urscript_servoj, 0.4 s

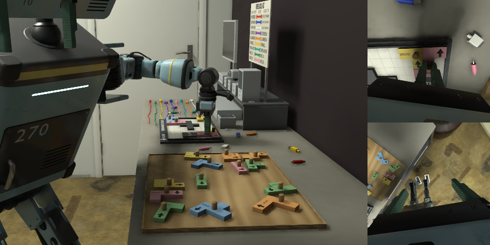R joints 13 146 47 97 144 -96 42, 411 -232 414, 0 0 -100, 0 -100 0, 110. L joints 124 122 -100 106 86 -84 6, 203 663 38, 0 0 -100, 38 -92 0, 12. Torso joints 364. Base. Camera 950 -638 444, -53 81 -24, 83 55 0
servoj([0.2350, 2.5416, 0.8207, 1.6852, 2.5192, -1.6782, 0.7319]) # right
rq_move(0) # right
servoj([2.1679, 2.1367, -1.7462, 1.8433, 1.5063, -1.4743, 0.1075]) # left
rq_move(228) # left
set_torso([0.364])
set_base([0.000, 0.000, 0.0000])

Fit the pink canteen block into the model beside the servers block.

rq_move(193) # left
